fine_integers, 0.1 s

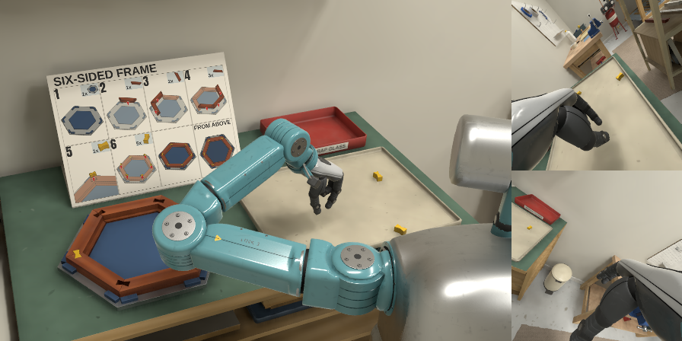R 371 -333 300, 0 0 -100, 100 0 0, 96, tips 15 -12 123, 21 106 124, 4 106 125. L 443 245 68, 0 0 -100, -59 81 0, 7, tips 15 -31 125, 16 -62 125, 6 -44 75. Base. Camera -648 448 891, 83 -4 -56, -3 -100 3
37101,-33281,29966,22202,22219,-23,9600,1502,-1200,12308,2122,10562,12426,404,10631,12533,44260,24538,6841,-9777,29849,70,672,1517,-3133,12455,1552,-6240,12503,618,-4370,7453,0,0,0

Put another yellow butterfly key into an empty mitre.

37084,-33293,29982,22201,22224,-5,9600,1500,-1198,12309,2123,10560,12426,403,10630,12534,44068,19207,6830,-10480,29615,-4,703,1532,-3120,12496,1538,-6284,12511,610,-4365,7501,-19,14,3
